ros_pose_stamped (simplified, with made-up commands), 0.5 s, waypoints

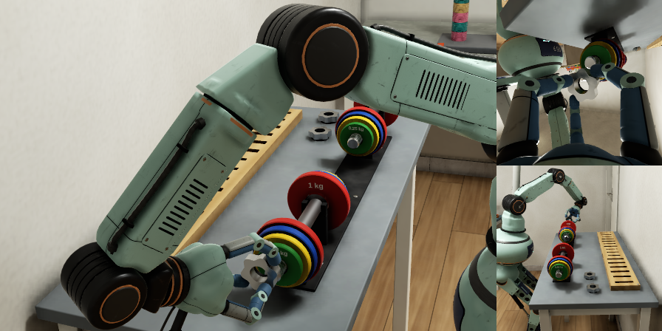R 304 223 112, -39 -82 -41, 57 -57 60, 41, tips 0 -20 141, 33 8 145, -31 7 145. Base. Camera 1 927 635, 36 -83 -42, -93 -37 -6
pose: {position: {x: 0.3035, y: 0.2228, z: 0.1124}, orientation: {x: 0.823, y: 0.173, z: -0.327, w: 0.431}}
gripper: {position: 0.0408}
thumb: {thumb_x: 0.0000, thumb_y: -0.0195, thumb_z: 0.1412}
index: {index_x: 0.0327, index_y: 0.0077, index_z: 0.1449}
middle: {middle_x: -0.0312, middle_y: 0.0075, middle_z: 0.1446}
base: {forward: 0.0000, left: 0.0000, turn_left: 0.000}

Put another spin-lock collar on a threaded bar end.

pose: {position: {x: 0.3040, y: 0.2020, z: 0.0792}, orientation: {x: 0.821, y: 0.179, z: -0.325, w: 0.434}}
gripper: {position: 0.0260}
thumb: {thumb_x: 0.0000, thumb_y: -0.0190, thumb_z: 0.1412}
index: {index_x: 0.0077, index_y: 0.0047, index_z: 0.1369}
middle: {middle_x: -0.0083, middle_y: 0.0047, middle_z: 0.1367}
base: {forward: -0.0001, left: 0.0000, turn_left: 0.000}
